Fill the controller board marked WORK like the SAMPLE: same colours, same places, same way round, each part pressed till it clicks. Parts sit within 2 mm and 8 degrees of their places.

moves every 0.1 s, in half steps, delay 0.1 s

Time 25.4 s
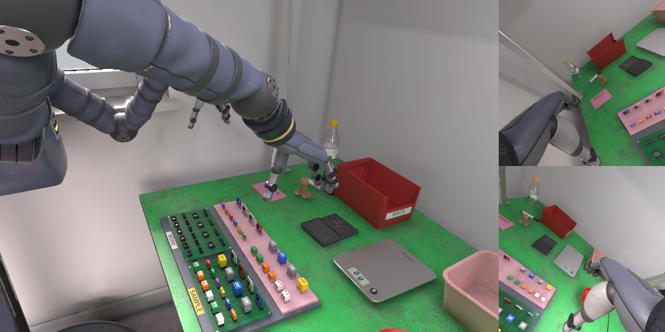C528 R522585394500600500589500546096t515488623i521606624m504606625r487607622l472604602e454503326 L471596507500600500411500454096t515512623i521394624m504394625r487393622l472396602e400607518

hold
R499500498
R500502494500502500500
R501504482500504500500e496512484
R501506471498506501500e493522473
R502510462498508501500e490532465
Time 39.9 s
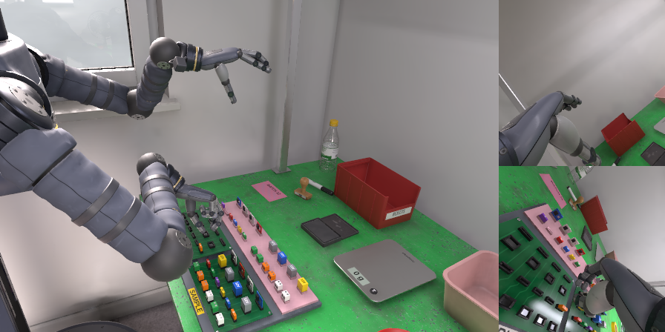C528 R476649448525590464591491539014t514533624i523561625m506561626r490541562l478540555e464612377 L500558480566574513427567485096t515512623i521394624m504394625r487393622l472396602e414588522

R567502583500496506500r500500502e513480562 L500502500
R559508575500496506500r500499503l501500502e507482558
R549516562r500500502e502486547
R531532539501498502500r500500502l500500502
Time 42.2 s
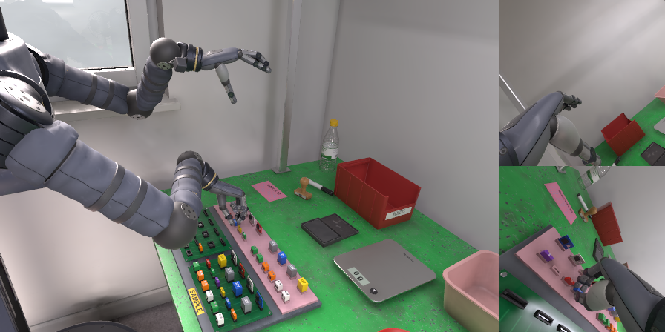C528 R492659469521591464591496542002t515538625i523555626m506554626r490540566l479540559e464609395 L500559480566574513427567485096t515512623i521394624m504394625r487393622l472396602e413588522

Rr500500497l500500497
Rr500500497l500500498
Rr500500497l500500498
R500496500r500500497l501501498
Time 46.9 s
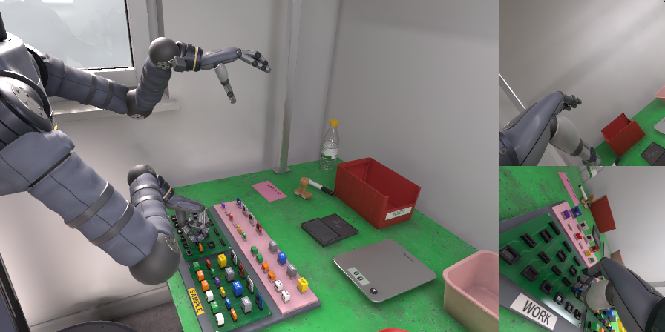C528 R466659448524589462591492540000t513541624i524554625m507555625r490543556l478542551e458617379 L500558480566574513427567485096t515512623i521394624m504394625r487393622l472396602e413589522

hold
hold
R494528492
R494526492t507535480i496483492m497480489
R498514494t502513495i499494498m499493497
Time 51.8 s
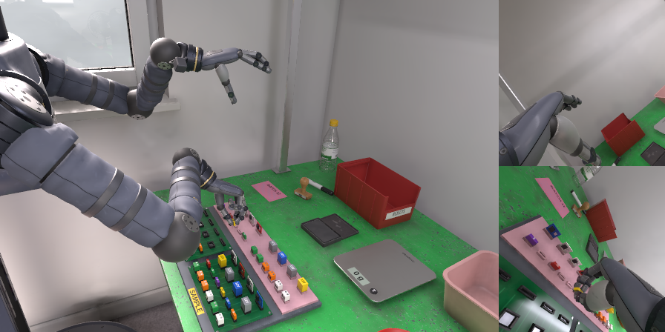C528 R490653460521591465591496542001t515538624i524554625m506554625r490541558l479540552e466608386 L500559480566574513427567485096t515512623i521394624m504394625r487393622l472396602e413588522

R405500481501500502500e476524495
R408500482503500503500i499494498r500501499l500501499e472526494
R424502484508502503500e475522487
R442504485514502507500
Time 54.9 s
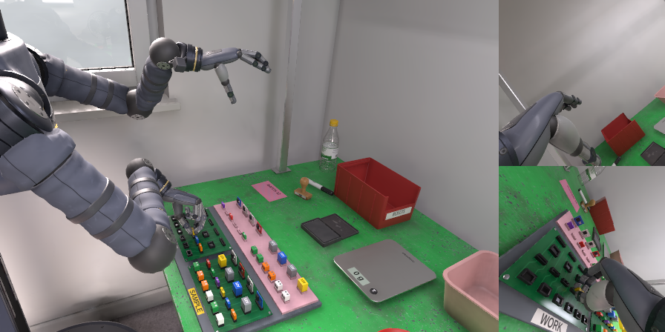C528 R463658455524589462593491537000t513540624i524553625m506554625r490543556l478542551e454618388 L500558480566574513427567485096t515512623i521394624m504394625r487393622l472396602e413588522

R495530493
R497532493
R497532493
hold
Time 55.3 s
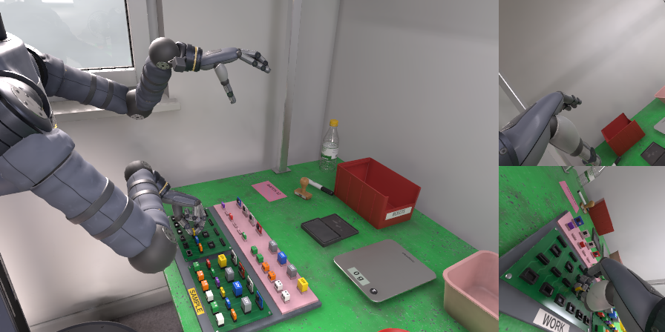C528 R463660456525589463592489537000t512542623i524553625m507556626r490543556l478542551e454618388 L500558480566574513427567485096t515512623i521394624m504394625r487393622l472396602e413589522

hold
R498514496t505523490i497488495m498487494
R500502500t500499500i500499500m500499500
R500498500t500498500i500501500m501501500
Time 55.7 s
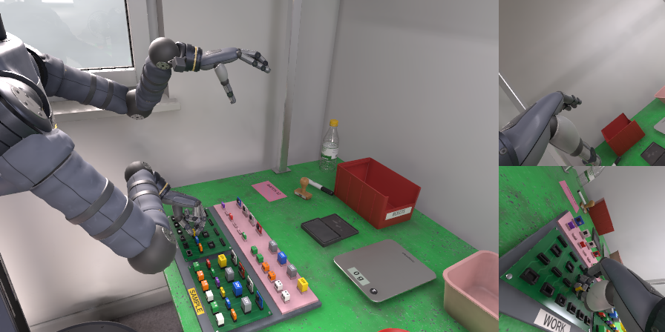C528 R463660456525590463592489537000t512542623i524554625m506556626r490543556l478542551e454618388 L500558479566574513427567485096t515512623i521394624m504394625r487393622l472396602e413589522

R499494498t500498499i500502499m501502499
R499482498t500498499i500503499m500503499
R501466502t501495500i500506500m500505499r500499502l500499501e478512498
R505454511t502495502m500503500r500498504l501497503e451528503
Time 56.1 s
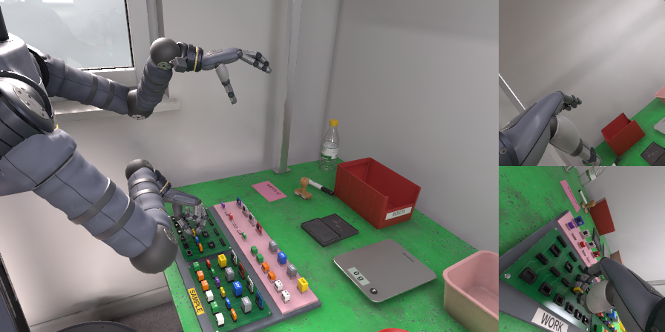C528 R463658455524589462592491537005t512538622i524557625m507559626r490543556l478542551e455618388 L500559480566574513427567485096t515512623i521394624m504394625r487393622l472396602e414589522

R511452521501500502500t502496502r500499503l501498505e446528516
R525468544501498502500t502498501r500499507l500499503e472508537
R536486567501498502500r500499505l500500502
R545496583501496502500t501499500r500499505l500500502
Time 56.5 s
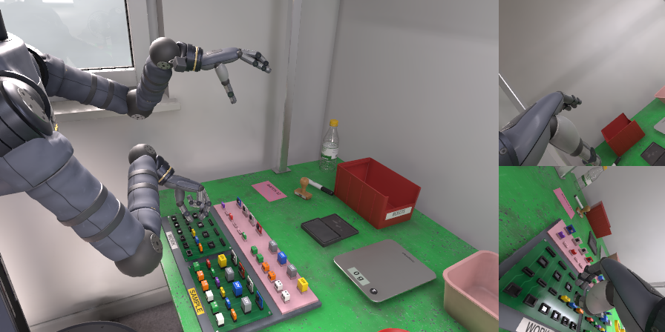C528 R465649461523590463592492538014t514533624i524562625m507562626r490541561l479539555e446622391 L500558479566574513427567485096t515512623i521394624m504394625r487393622l472396602e413588522

R547500589500496504500
R546500589502496504500l501500502e528454573
R542500586502496504500e544438570
R539510573503496503500l500500502e541438559
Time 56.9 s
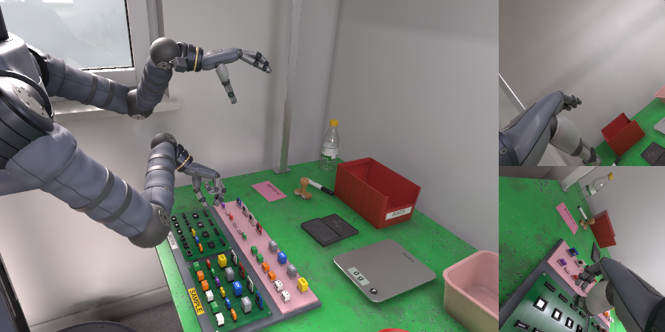C528 R475649479522590463591495540015t515532624i524562625m507562626r490540566l479539557e449615407 L500559480566574513427567485096t515512623i521394624m504394625r487393622l472396602e413588522

R529522555e526450543
R517536532503498501500e513468527
R508542514e506484515
R502536506e505492507
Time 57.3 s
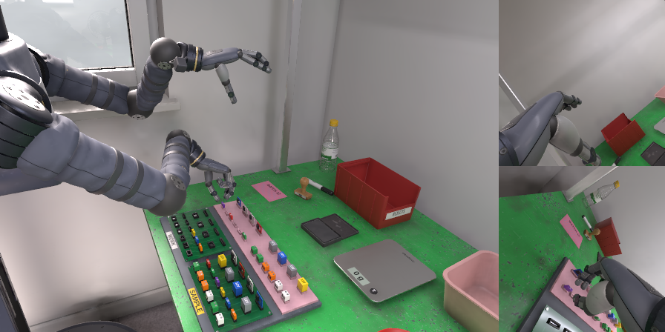C528 R481653491521591464591496542015t515532624i524562625m507562626r490540566l478539559e455605417 L500559480566574513427567485096t515512623i521394624m504394625r487393622l472396602e413588522

R501522502e505494502
R502510499501500502500e507494501
R501506497e507492501
R500502500e507492501
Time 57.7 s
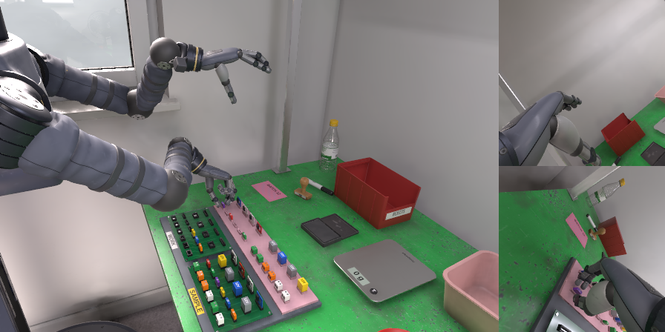C528 R482659492520591464591496542015t515532624i524562625m507562626r490540566l478539559e456603419 L500559480566574513427567485096t515512623i521394624m504394625r487393622l472396602e414589522

Re507492501
R500500500
hold
hold
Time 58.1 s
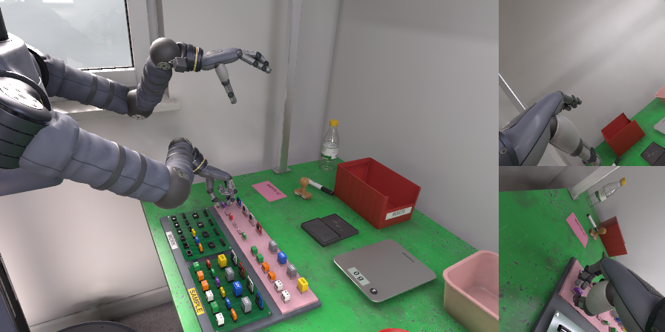C528 R482659492520591464591496542015t515532624i524562625m507562626r490540566l478539559e457602419 L500559480566574513427567485096t515512623i521394624m504394625r487393622l472396602e414589522

Rt500504500i500495500m500494500
Re505492502
Rt500504500i500495500m500494499
R502500499t500504500i500495500m500494499
Rt500504500i500495500m500494500
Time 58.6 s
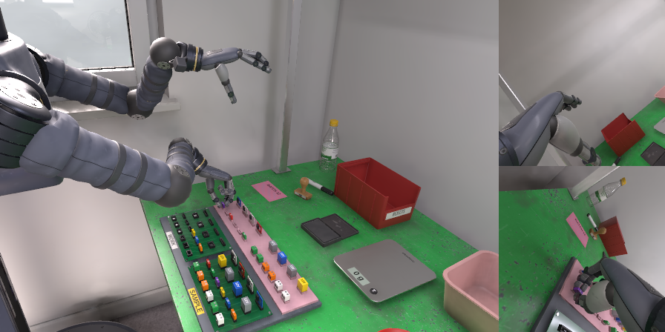C528 R482659492520591464591496542006t515536624i524557625m507556626r490540566l478539559e458601419 L500558480566574513427567485096t515512623i521394624m504394625r487393622l472396602e413588522

Rt500499500i500497500m499499500
Rt501505498i499497498m499498498r500500499
Rt501511496i498496498m499496497r500500497l501501498
Rt502515494i498494497m499494496
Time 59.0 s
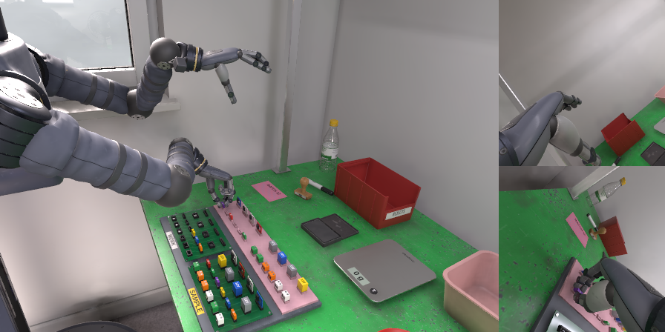C528 R482659492520591464591496542003t515536624i524554626m506554626r490540566l478539559e458601419 L500559480566574513427567485096t515512623i521394624m504394625r487393622l472396602e413588522

Rt501513496r500500497l501501497
Rm500493497r500500497
Ri499493497r500500497l500500498
R500494500r500500497l500500498
